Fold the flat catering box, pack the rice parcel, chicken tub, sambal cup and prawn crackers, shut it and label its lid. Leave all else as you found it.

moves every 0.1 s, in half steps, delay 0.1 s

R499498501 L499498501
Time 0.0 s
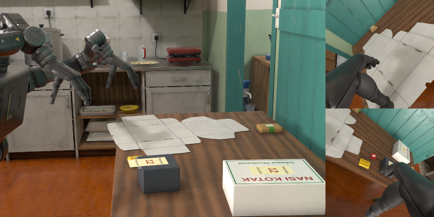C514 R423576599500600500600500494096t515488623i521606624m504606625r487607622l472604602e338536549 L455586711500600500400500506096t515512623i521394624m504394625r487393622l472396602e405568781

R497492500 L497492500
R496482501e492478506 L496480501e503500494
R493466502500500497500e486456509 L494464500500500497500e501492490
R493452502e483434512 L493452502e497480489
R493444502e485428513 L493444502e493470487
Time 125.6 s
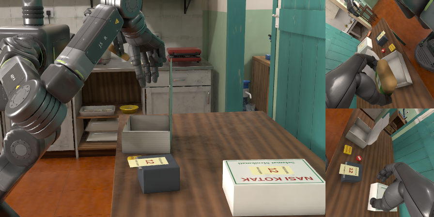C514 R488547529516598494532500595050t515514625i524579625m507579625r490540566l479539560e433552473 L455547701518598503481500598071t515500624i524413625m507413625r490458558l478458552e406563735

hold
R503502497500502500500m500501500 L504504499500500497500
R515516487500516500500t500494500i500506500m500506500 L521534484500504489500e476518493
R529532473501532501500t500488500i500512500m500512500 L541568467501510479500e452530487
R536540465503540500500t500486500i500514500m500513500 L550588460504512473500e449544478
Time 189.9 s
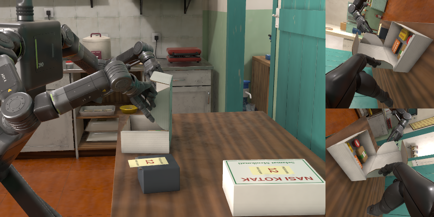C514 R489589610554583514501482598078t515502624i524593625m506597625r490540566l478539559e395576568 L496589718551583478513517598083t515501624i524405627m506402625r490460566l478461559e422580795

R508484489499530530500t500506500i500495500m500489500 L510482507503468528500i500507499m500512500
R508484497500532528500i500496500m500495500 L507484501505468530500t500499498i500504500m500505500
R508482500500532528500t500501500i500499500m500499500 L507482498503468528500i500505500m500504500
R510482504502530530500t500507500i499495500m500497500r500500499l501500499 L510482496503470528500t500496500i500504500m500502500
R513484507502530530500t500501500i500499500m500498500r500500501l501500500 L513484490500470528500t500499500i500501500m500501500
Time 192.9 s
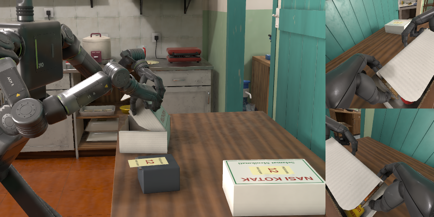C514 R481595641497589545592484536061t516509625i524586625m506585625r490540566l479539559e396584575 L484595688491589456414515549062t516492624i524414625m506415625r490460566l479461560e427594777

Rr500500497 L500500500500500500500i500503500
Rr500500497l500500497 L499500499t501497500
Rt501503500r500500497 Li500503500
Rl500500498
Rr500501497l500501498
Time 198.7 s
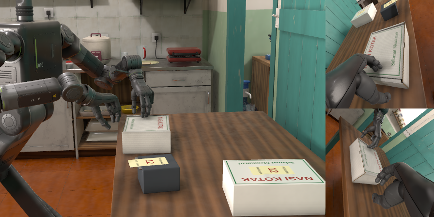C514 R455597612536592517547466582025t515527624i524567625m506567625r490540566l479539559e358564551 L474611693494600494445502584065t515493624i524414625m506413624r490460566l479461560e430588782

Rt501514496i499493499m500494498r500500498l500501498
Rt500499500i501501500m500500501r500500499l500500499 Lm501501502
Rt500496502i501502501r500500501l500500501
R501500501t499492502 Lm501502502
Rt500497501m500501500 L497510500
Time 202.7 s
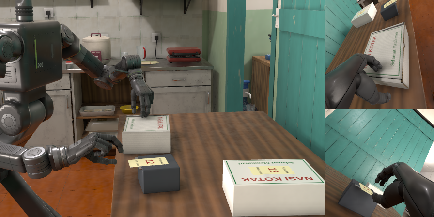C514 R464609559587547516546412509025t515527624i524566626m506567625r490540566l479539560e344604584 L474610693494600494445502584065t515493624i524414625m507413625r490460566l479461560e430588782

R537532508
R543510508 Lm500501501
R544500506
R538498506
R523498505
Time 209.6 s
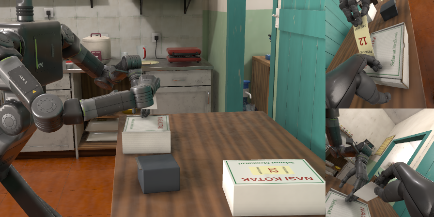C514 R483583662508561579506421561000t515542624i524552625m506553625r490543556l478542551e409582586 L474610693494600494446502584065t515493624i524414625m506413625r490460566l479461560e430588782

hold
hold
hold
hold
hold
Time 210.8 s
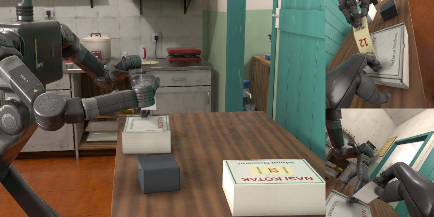C514 R483584663506562579505421561000t515542624i522552625m506553625r490543556l478542551e410582587 L474610693494600494446502584065t515493624i524414625m506413625r490460566l479461560e430588782

R501550499
R500548486
R497544477
R500540472
R500540472
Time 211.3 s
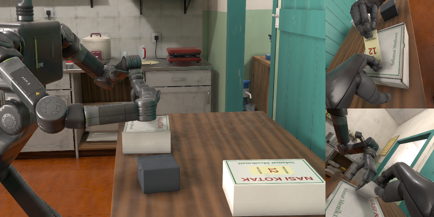C514 R483597662504562578504421562000t515542624i522552625m506553625r490543556l478542551e410585590 L474610693494600494445502584065t515493624i524414625m507413625r490460566l479461560e430588782

R500524483
R498510493
hold
Rt501512495i499491496 Lm499499501
hold
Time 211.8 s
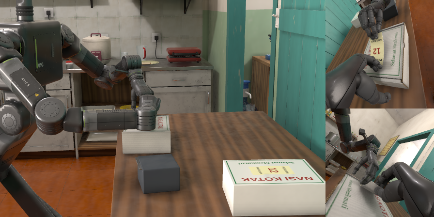C514 R483602658504562579504421562000t515542624i522552625m506553625r490543556l478542551e409586591 L474610693494600494445502584065t515493624i524414625m507413625r490460566l479461560e430588782

R497504500 L503504503509506503500
R494512500 L509494503517518503500
R492522500 L514484500525528502500
R492526500e493506499 L520476497530532501500m499500501
R492522500 L521476478524526501500
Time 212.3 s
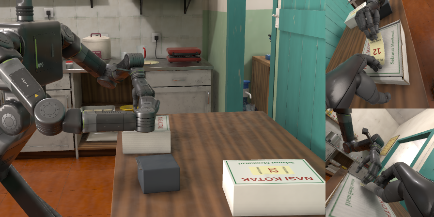C514 R482604658504562578504422562000t515541624i523551624m506553625r490543556l478542551e408587591 L475609694493600503454494589065t515493624i524414625m506412626r490460566l479461560e435586779

L522486454514516500500m501501499
L516500449507508501500
L509514464
L503518486
hold
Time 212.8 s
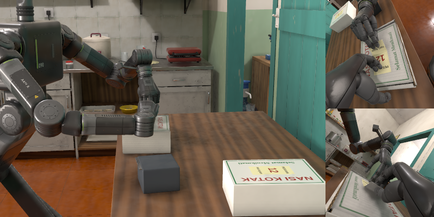C514 R481607658504562578504421562000t515541623i523551624m506553625r490543556l478542551e408588591 L480608686493598517467482593065t515493624i524414625m507413625r490460566l479461560e446584766

hold
L497504500501500499500i500499500m500498501
hold
Li500498500m500497501
L499504501
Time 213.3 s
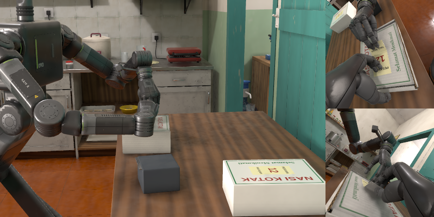C514 R481607658504562578504421562000t515541623i523551624m506553625r490543556l478542551e408588591 L480609686495599516467483593064t515493624i524415625m506415625r490460566l479461560e445585766

hold
Lm500496501
R497498500 Li500497500m500495501
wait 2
Rt502510497i499494498m500495498 Li500496500m500494501
Rt501503499i499498499m500498499
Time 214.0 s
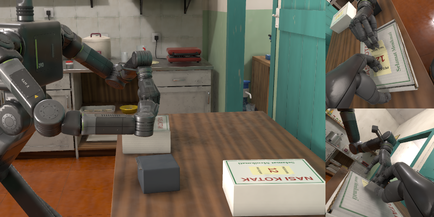C514 R481607658504562578504421562000t515541623i523551624m506553625r490543556l478542551e408588591 L480609686495599516467483593064t515493624i524414625m506415625r490460566l479461560e445585766

Rt500499500i500501500m500501500
Rt500499500 Lm499493501
Rt500498500i500502500m500502500
Rt500497500i500503500m500503500
Rt501493500i500506500m500507500r500499501l500499501 Lm500493501
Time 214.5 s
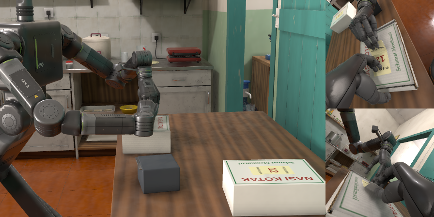C514 R481607658504562578504421562000t514539624i523554624m506555626r490543556l478542551e408588591 L480609686495599516467483593065t515493624i523413625m506414625r490460566l479461560e445585766

Rt501485501i501512501m500512500r500500503l501497503
Rt502478500i501517501m500516500r500499504l500499504
Rt502472499i500519501m500518500r501497504l501499503
Rt503473498i500514500m500513500r500498506l501500505 Lm500493501
Rt503474499i500508500r500499505 Li501499501
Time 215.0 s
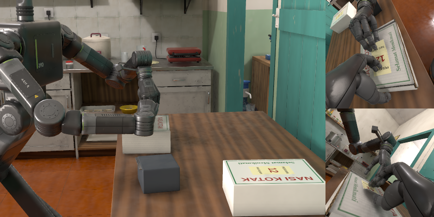C514 R481606659504562579503421561039t514522623i524576626m506577626r490540562l479539555e408588591 L480609686495599516467483593067t515493624i524411625m506412625r490460566l479461560e445585766

Rt503475499l500500504 Lm500494501
Rt503476500r500500502 Li500502500
Rt503476500
Rt503476499 Li500503499m500496500
R497512486t503476499
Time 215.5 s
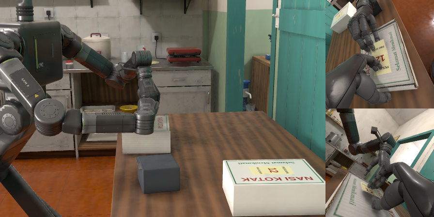C514 R481605659504561579503421561046t515518623i524579625m506579626r490540566l478539559e408588591 L480609686495599516467483593066t515493624i524413625m506412625r490460566l479461560e445585766

R497510466t503477499
R496508441t503478500 Lm500497501
R496500415496502501500t503481500
R494488400493504502500t502484499 L500506500m500503502
R491476391489506503500t501486498e475468440 L498506484i500499500m500505501
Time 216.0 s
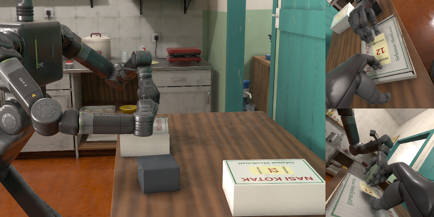C514 R481604646505563577504422563052t519512623i524579626m506579626r490540566l478539559e406586585 L480609685495599515467484593068t515494624i524414625m507407625r490460566l479461560e446585766

R490464390487508502500t499490498e474462435 L497506469m499505501
R490456393486508500500t498497500e474458438 L494506458m500503501
R489454397486506500500t497509502 L491504455
R487454398484506502500t497511503 L492504453
R489458405486506503500t498510502 L492504453i500495500m500495501
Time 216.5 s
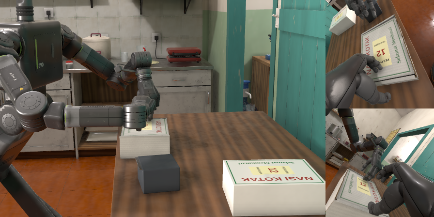C514 R479596622508571570508429570057t516507623i524579626m506579626r490540566l478539559e401578574 L480609677495599516467483593062t515494624i523417625m506417625r490460566l479461560e448586759

R492470439490504502500 L492504453
R495488476 L492504453i500494501m501493501
R499496499 L492504453i501494501m501493501
L494504460i501494500m501493501
L496504499i501494500m501493501
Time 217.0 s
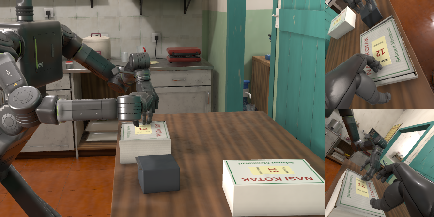C514 R478592611509575566511434574050t515514625i524579626m506579626r490540566l478539559e399573568 L479609666495599516467483593064t515493624i523415626m506415626r490460566l479461560e450586749

L501504540
L502506569i501495500
R499498504 L504506579i500502500m499500500
L505508581i500504500m499504500
L505508578m498506500
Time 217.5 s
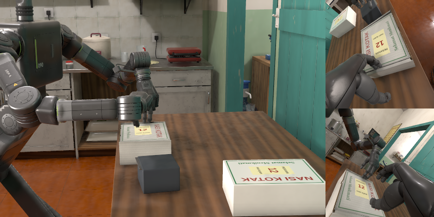C514 R478592611509575566511433574050t515514625i524579626m506579626r490540566l478539559e399573568 L479609676495599516467484593071t515494624i524410626m508405626r490460566l479461560e449586756

L505504581m498509500
L504500582i499504500m498510500
L503476578m498511500
L500450575i499503499m498511500
L491428578i500501500m499508500
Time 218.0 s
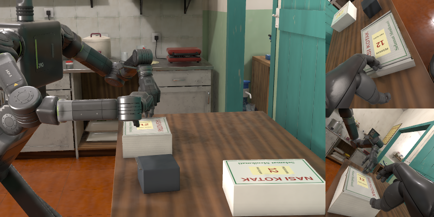C514 R478592611509575566511434574050t515514625i524579626m506579626r490540566l478539559e399573568 L480606693495599516467483593065t515494624i524414626m506413625r490460566l479461560e444583771

L482426585i500499500m501499500e483464561
L475428595
L472438592m501496500
L481458563m500498500
L492482526
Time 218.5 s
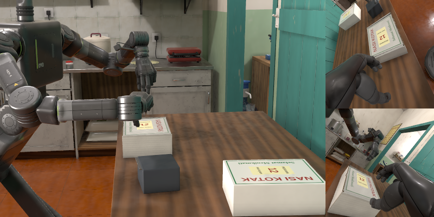C514 R478592612509575566511434574050t515514625i524579626m506579626r490540566l478539559e399573568 L476590714495599516466483593065t515494624i524414625m506414625r490460566l479461560e438573787

hold
hold
hold
L499506455500498500500
L500514408500496500500
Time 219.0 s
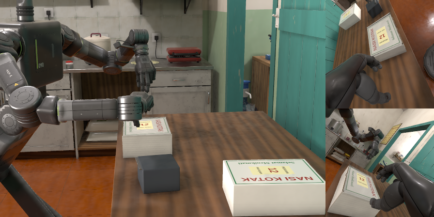C514 R478592612509575566511434574050t515514625i524579626m506579626r490540566l478539559e399573568 L476589714494598517466482592065t515494624i524414625m506413625r490460566l479461560e438572788

L501520376500496500500
L504518375500494500500
L502518377500494500500
L501518381499494499500
L501518381499494499500
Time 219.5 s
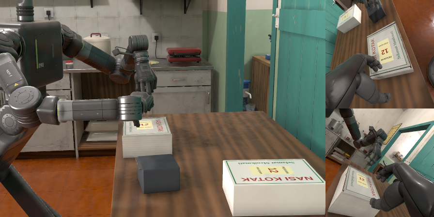C514 R478592611509575566511434574050t515514625i524579626m506579626r490540566l478539559e399573568 L477594686493598517463482591065t515494624i524414625m506413625r490460566l479461560e449579767

L502520383499494499500
L504522387
L503530397499496499500
L502542421
L501552445499498499500
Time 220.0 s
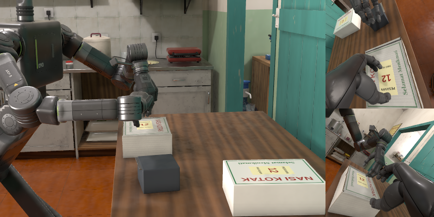C514 R478592611509575566511434574050t515514625i524579626m506579626r490540566l478539559e398573568 L478600658492598517459482589065t515494624i524414625m506413625r490460566l479461560e455581742

L501550473
L500538492
L500518500
hold
L499504504
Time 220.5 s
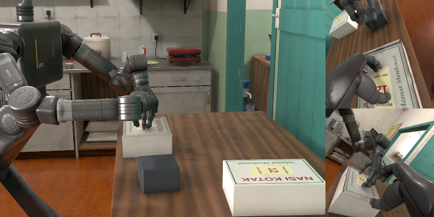C514 R478592611509575566511434574050t515514625i524579626m506579626r490540566l478539559e398573568 L478609652493599516458483589064t515494624i524414625m506414625r490460566l479461560e453585737

hold
Lm500498501
L497504517m501497501
L495504543i500499500
L494504564
L493504574
L493504574m499501501
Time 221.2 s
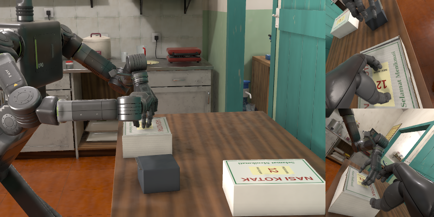C514 R478592611509575566511433574050t515514625i524579626m506579626r490540566l478539559e399573568 L478609657494599515459484590066t515494624i524413625m507411625r490460566l479461560e452585742

L491504572m499502501
L493492571
L493470574m499503501
L491448578
L486436586m500501499
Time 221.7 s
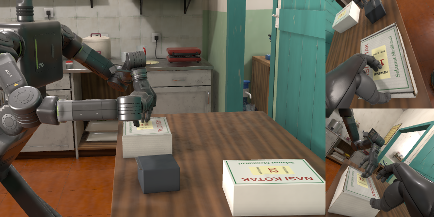C514 R478592611509575566511433574050t515514625i524579626m506579626r490540566l478539559e399573568 L476607674493599515458483589066t515494624i524413625m506413626r490460566l479461560e449585757

L480440595m500500499
L476446605
L473452611
L472454612
L477464589
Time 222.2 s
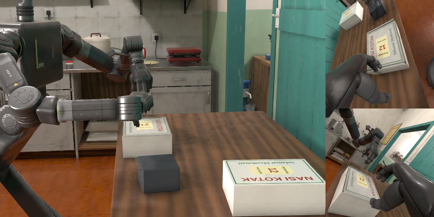C514 R478592611509575566511434574050t515514625i524579626m506579626r490540566l478539559e399573568 L472593697493599516458483589065t515494624i524413625m506413625r490460566l479461560e444577777

L487480548
hold
hold
hold
hold
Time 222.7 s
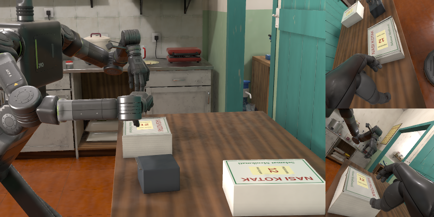C514 R478592612509575566511434574050t515514625i524579626m506579626r490540566l478539559e399573568 L469589709493598516459483589065t515494624i524413625m506413625r490460566l479461560e439572788

hold
hold
hold
hold
hold
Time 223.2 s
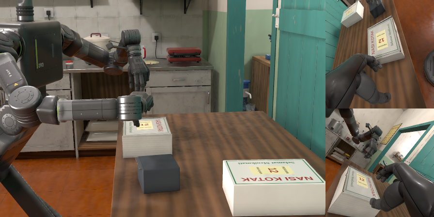C514 R478592612509575566511434574050t515514625i524579626m506579626r490540566l478539559e399573568 L469589709493598516459482589065t515494624i524413625m506413625r490460566l479461560e439572787

hold
hold
hold
hold
hold
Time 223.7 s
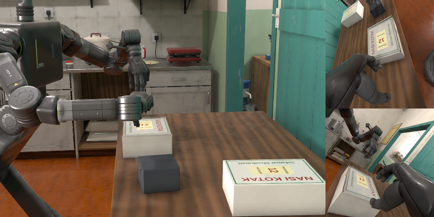C514 R478592612509575566511434574050t515514625i524579626m506579626r490540566l478539559e399573568 L469589709493598516459482589065t515494624i524413625m506413625r490460566l479461560e439572787

done
